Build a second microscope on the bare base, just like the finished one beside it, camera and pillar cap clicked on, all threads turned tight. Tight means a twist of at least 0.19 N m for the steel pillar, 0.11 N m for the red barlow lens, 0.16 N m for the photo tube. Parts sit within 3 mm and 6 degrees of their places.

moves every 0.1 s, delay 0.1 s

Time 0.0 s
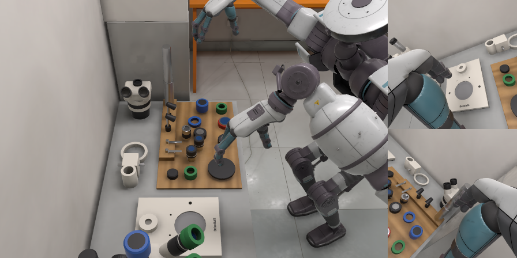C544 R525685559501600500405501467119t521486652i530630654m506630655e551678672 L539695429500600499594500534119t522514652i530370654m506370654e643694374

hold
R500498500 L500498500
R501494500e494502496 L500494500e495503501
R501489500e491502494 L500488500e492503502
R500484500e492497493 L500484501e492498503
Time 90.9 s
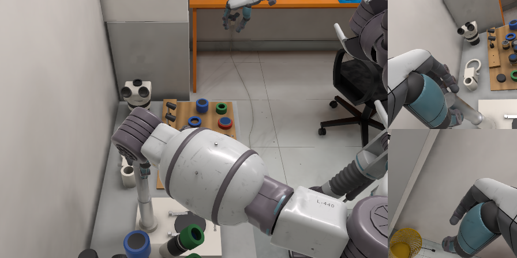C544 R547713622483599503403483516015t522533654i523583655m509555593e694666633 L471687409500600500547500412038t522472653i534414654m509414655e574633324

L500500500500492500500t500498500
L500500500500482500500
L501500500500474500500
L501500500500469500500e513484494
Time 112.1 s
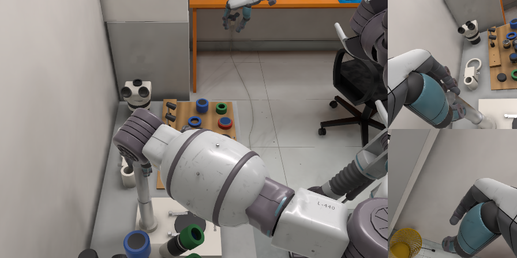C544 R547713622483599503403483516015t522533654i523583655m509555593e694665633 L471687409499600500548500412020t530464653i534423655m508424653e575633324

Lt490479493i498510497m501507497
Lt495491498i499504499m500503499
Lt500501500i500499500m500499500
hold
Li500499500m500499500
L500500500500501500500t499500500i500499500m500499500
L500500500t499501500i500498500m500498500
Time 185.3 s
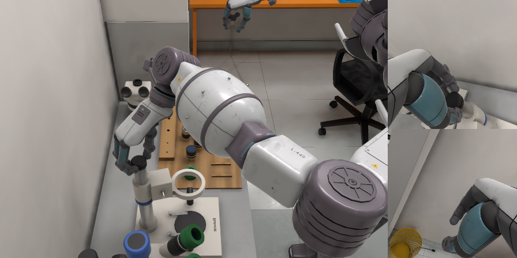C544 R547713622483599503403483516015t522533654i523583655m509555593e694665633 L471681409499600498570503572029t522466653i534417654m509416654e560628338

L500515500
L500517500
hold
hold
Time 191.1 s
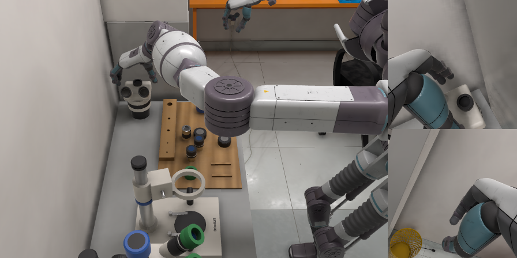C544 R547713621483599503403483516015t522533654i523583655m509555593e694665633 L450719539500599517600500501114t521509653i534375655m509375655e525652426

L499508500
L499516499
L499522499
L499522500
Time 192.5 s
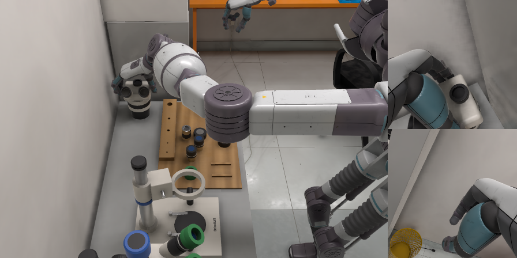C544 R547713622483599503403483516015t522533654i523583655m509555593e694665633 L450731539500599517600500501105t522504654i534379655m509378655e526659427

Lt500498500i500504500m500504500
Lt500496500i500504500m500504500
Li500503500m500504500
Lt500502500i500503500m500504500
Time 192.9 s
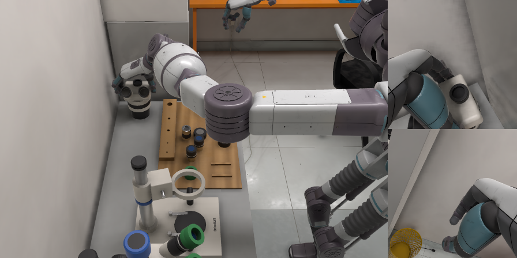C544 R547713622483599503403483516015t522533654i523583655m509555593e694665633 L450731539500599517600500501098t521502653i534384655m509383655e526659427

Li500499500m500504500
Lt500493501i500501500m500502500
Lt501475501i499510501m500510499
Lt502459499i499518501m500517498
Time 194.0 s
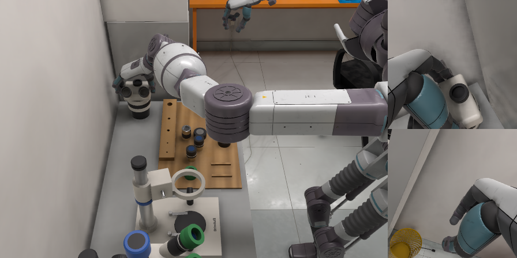C544 R547713622483599503403483516015t522533654i523583655m509555593e694665633 L450730539500599517600500501093t521499654i534386655m509385654e526659426

L510473497
L522469494e499480481
L539468489501500500500e499480473
L552472486e500482469
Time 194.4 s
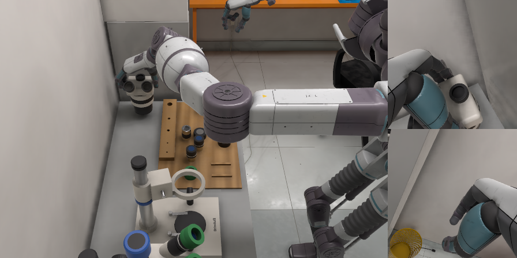C544 R546713622483599503403483516015t522533654i523583655m509555593e694665633 L458720537499598517600501501093t521499654i534385655m509385654e525653419

L559477485e501485469
L561483486e501487473
L561484487e502488477
L561483488500501499500e502487481
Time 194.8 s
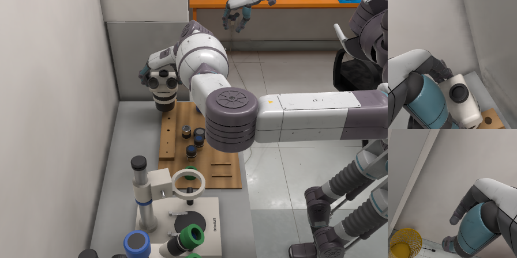C544 R546713622483599503403483516015t522533654i523583655m509555593e694665633 L483714532498598518600501502093t521499654i534385655m509385654e526648408

L561481488e502486484
L562483487e502489488
L561480487e502488491
L560479488e502486493
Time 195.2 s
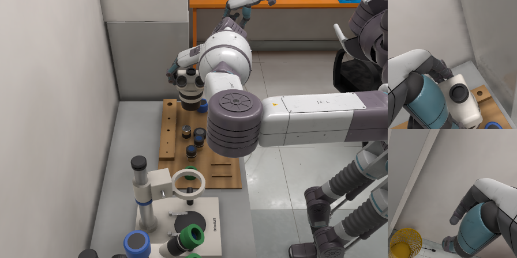C544 R546713622483599503403483516015t522533654i523583655m509555593e694665633 L507707527498598519600502501093t521499654i534385655m509385654e527643402

L559482487500501499500e502488497
L555484487e501489497
L545490489e500493500
L532497492e500497502
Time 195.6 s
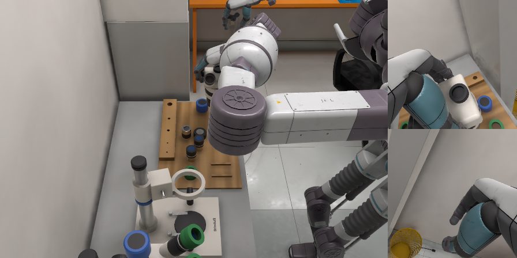C544 R547713622483599503403483516015t522533654i523583655m509555593e694665633 L529702522498598520600502500093t521499654i534385655m509385654e527640400

L517505496e500502502
L506510498e500506503
L501507500e499505501
L500501500e500501500
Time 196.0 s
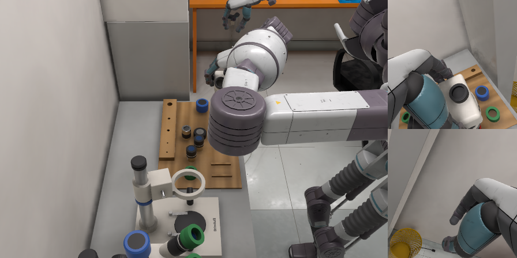C544 R546713622483599503403483516015t522533654i523583655m509555593e694665633 L534706521499598519600501500093t521499654i534385655m509385654e527642401

Le500498500
hold
hold
L500505500499500500500e500502502
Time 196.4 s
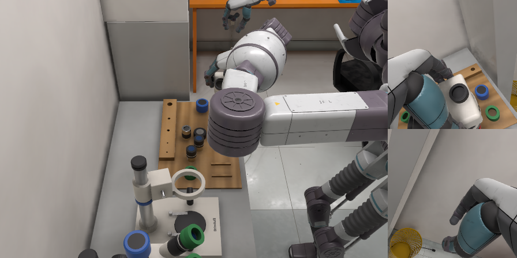C544 R547713622483599503403483516015t522533654i523583655m509555593e694665633 L534706521499598519600501500093t521499654i534385655m509385654e527642401

L501516500e500507505
L501524500498500499500e499512505
L500525500e499514504
L500523499t504458497m499521498e500513504
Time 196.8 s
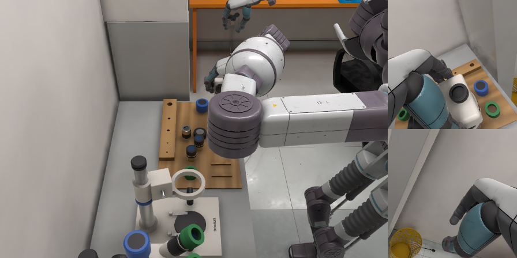C544 R546713622483599503403483516015t522533654i523583655m509555593e694665633 L534715521500599517600500500093t521499654i534385655m509385654e526647403

L501519499e500512502
L501511499e500507501
L501504500e500503501
L501500500e501500502
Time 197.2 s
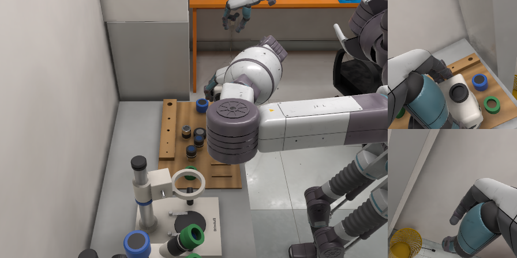C544 R546713622483599503403483516015t522533654i523583655m509555593e694665633 L534722521500598517600500500093t522499654i533385655m508385655e526651403

L501499500
L500500499
L500500499
Lt501459497
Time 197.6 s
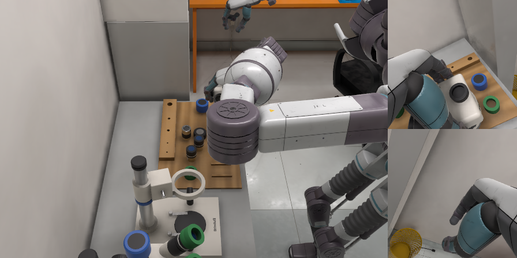C544 R547713622483599503403483516015t522533654i523583655m509555593e694665633 L534723521500598517600500500093t523499654i534385655m508385655e526651403

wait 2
L500503500
L501506500500502500500
L500506499500511500500e502499489
L499506498500523500500e504494474
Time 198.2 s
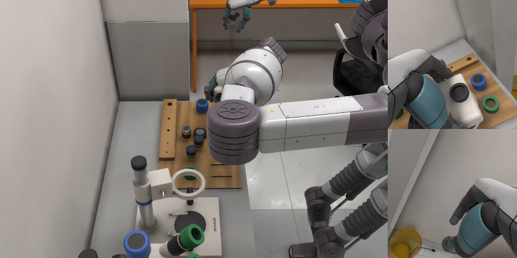C544 R547713622483599503403483516015t522533654i523583655m509555593e694665633 L534723521500598517600501494093t524499654i534385655m509386654e527651402

L498506498500536499500t498458497e508489462
L499504499500545499500t501457497m500520498e510485457
L499504501500547499500e510482464
L499504502500545499500e508478476
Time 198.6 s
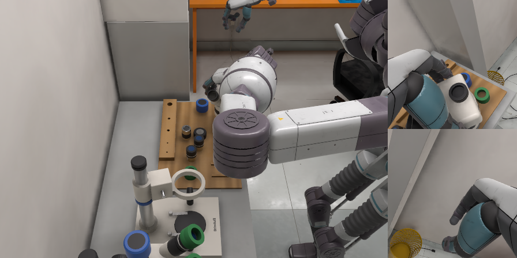C544 R547713621483599503403483516015t522533654i523583655m509555593e694665633 L534724521509599513581501441093t521499654i534385655m509385654e530644387

L499504502501539499500e506475489
L500504502501531499500e503475499
L500504501500525499500e501476506
L500504501500523499500t503457497e500471514
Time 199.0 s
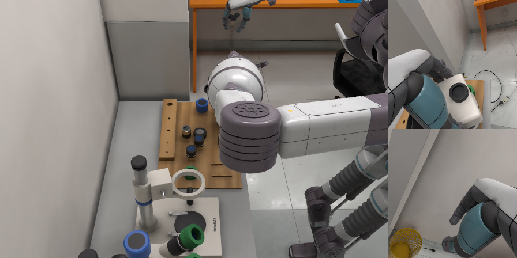C544 R547713621483599503403483516015t522533654i523583655m509555593e694665633 L534724521514599507545500411093t522499654i534385655m509385654e531633385

L499504502500523499500e500475515
L499504502500523500500e498501508
L500503502500523500500e495536498
L501503502501523499500e495554493
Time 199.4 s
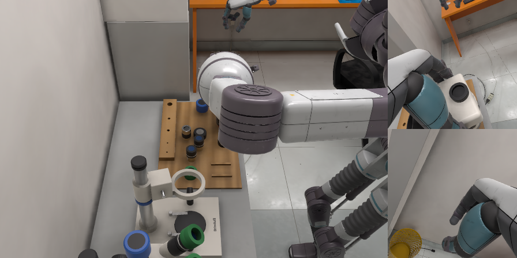C544 R547713622483599503403483516015t522533654i523583655m509555593e694665633 L534724521516599501513499401093t523499654i534386655m509386654e531632387

L501503501501523499500
L500504502500528500500
L502504503500534500500
L502503503500540500500e493535530
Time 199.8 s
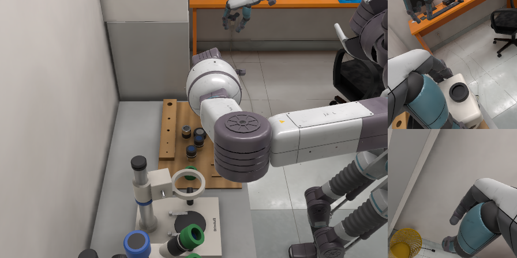C544 R547713621483599503403483516015t522533654i523583655m509555593e694665633 L534724521516599495474500403093t523499654i534386655m509386654e529650390

L502503503500545500500e492526542
L502503503499549500500e492518552
L502503503499551500500e493511558
L502503503499551500500e496505560
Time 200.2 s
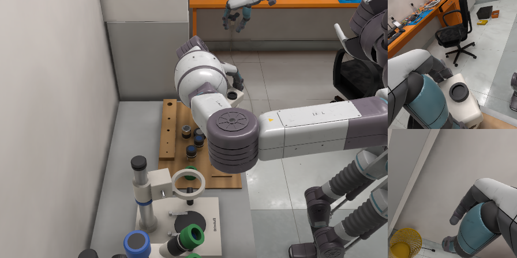C544 R546713621483599503403483516015t522533654i523583655m509555593e694665633 L534724521510599487419500441093t524499654i534385655m509386654e526658408

L503503502499551501500e498499559
L503503501499551501500e500495558
L503503501499552501500e502493553
L502503501499552501500e504490547
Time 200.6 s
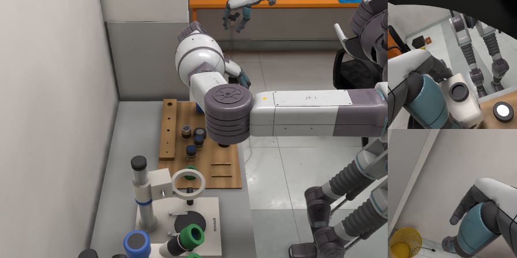C544 R547713622483599503403483516015t522533654i523583655m509555593e694665633 L534724521499599484400501509093t524499654i534385655m509386654e526657430

L502503500499551502500e505488540
L502503500499551502500e505486533
L502503500500551502500e504485525
L501503499500551502500e503483518
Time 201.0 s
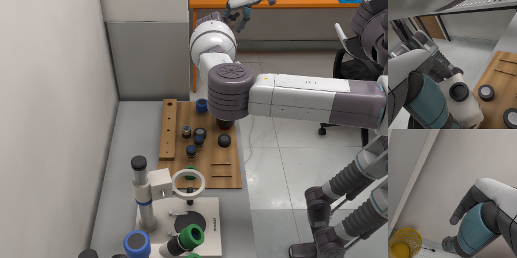C544 R547713622483599503403483516015t522533654i523583655m509555593e694665633 L535724521488599488431501573093t524499654i534385654m509385654e528652443

L501503499500551502500
L501503499501548501500
L501503500501538501500e499495497
L500503500501526501500
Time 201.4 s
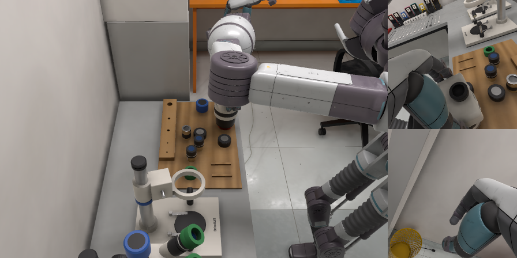C544 R547713622483599503403483516015t522533654i523583655m509555593e694665633 L535724521483599497489501599093t524499654i534385654m509385654e528647445

L500503501501513500500
L500503502501505500500
hold
hold
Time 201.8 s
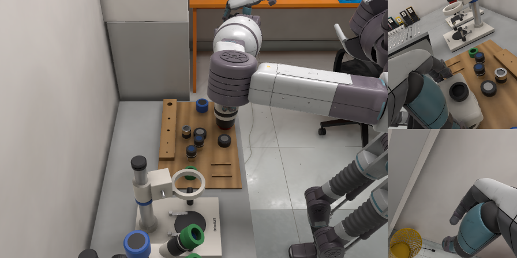C544 R547713621483599503403483516015t522533654i523583655m509555593e694665633 L535724521482598499501501600093t524498654i534385654m509385654e528646445

L500499501
L500496501
L500493501
L500491501501498500500e500494499
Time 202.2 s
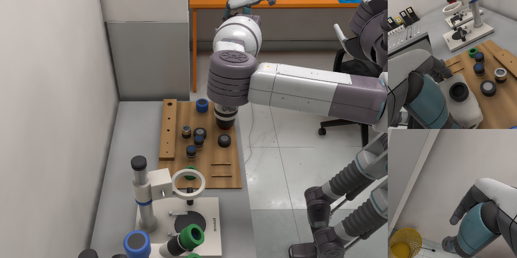C544 R546713622483599503403483516015t522533654i523583655m509555593e694665633 L534724521482598500501501600093t523499654i534385654m509385654e528646445

L501492500501489500500e501496501
L501495501501477500500e501502503
L500497501501464500500e500511502
L500498502501454499500e499517498
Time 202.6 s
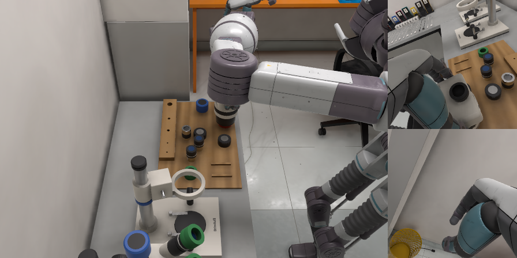C544 R547713622483599503403483516015t522533654i523583655m509555593e694665633 L535722521483598496471499596093t523499654i534385654m509385654e528647445

L499497502500450499500
L499496501500449499500e498515486
L500497500500449500500e496513478
L499496500501449500500e495511470
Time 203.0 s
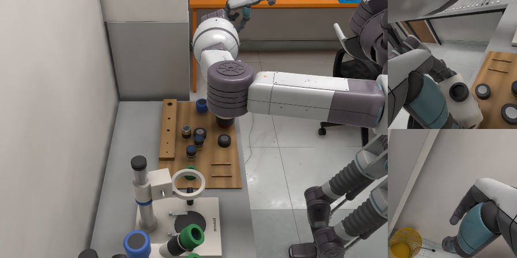C544 R546713622483599503403483516015t522533654i523583655m509555593e694665633 L534722522490598485415499553093t523499654i534385654m509385654e527654440

L499497500501449499500e495512462
L498496500501449499500e496509455
L499496499501449499500e498507450
L499496499501448499500e499504444
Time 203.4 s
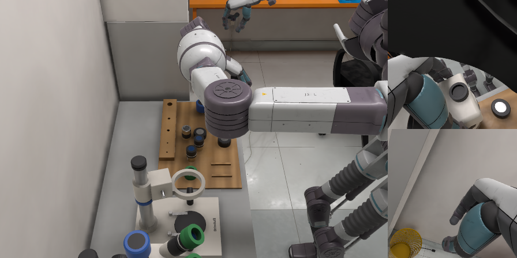C544 R546713622483599503403483516015t522533654i523583655m509555593e694665633 L534723522502598482401499483093t523499654i534385654m509385654e526658424

L499496499502448500500e502500441
L500497498502449500500e504498440
L499494498502449500500e507490441
L500496498502450499500e508483445
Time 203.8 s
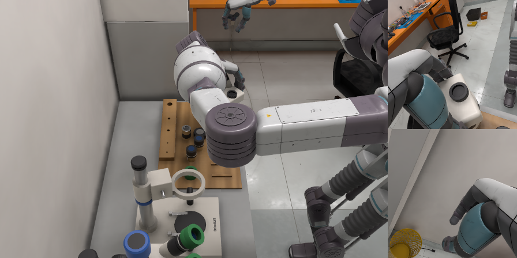C544 R546713622483599503403483516015t522533654i523583655m509555593e694665633 L534723521513598488438498421093t523499654i534385654m509385654e527657401

L501495498502455500500e508475455
L501495499502460500500e507469467
L501495499502464500500e507463477
L501495499502469500500e506460486
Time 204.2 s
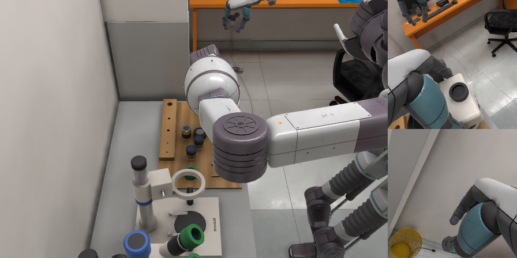C544 R546713622483599503403483516015t522533654i523583655m509555593e694665633 L534723521518598498494499400093t523499654i534385654m509385654e530645387

L502495499501473500500
L503497499501475500500e504477496
L504496499500475501500e503504491
L504497499500472500500e502522489
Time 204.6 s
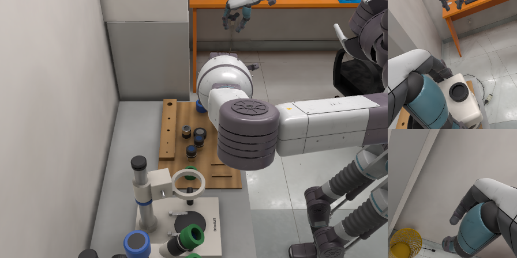C544 R546713622483599503403483516015t522533654i523583655m509555593e694665633 L535723522517598505531499405093t523499654i534385654m509385654e531637384

L503498499500470500500
L502496499500468500500
L503497500499464500500
L503497500499459501500e494521521
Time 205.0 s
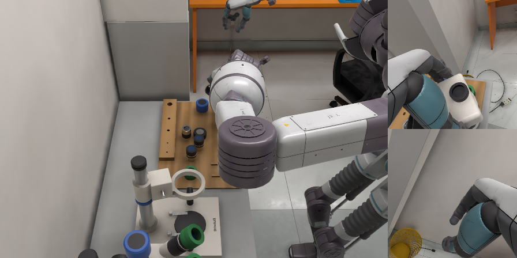C544 R546713622483599503403483516015t522533654i523583655m509555593e694665633 L535723521514598512571498430093t523499654i534385654m509385654e531647383

L503497500499454501500e491517535
L503497500499451501500e489515547
L503496500498450501500e489515558
L503496500497449501500e491516564
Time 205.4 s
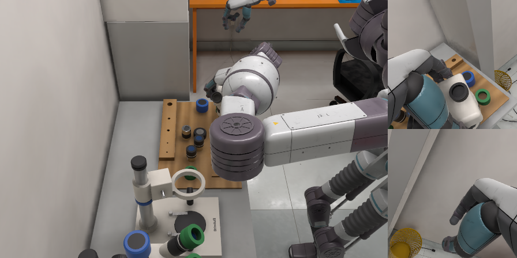C544 R546713622483599503403483516015t522533654i523583655m509555593e694665633 L535723521504598519600498491093t523499654i534385654m509385654e527655399

L502496501497449501500e495519565
L503497501497449501500t503458497e497500566
L503496500497457501500e499480556
L502495500497468501500e500483541
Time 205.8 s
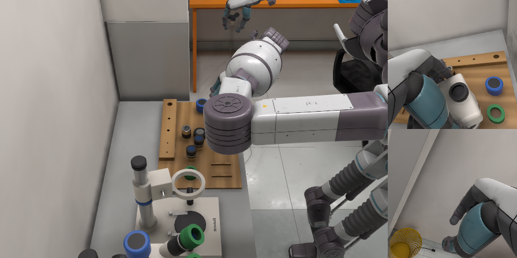C544 R546713622483599503403483516015t522533654i523583655m509555593e694665633 L535723521491598516582498557093t523499654i534385654m509385654e525657423

L500497500498482501500e501496523
L498502499499492501500
L497502499
L499504499
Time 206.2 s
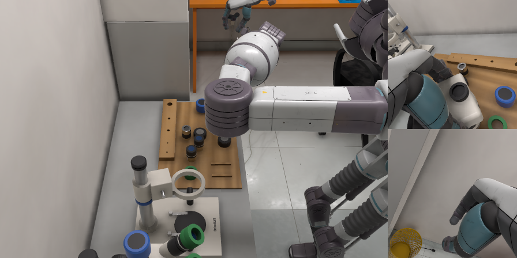C544 R547713622483599503403483516015t522533654i523583655m509555593e694665633 L535724522488598514571499570093t524499654i534385655m509385654e526657429

L500505499499509500500e500494496
L499505498499520500500e499485485
L497504498499533500500e498477470
L497504497500544500500e500475458
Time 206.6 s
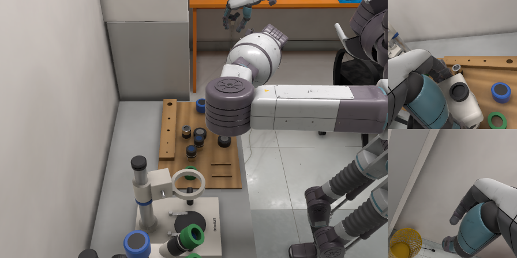C544 R547713622483599503403483516015t522533654i523583655m509555593e694665633 L535724522491598515586500551093t524499654i534385654m509386654e525651423

L497504497500550500500e502475447
L497504497500552500500e505478441
L496504499500552499500e508482441
L496504499501552499500e511484444
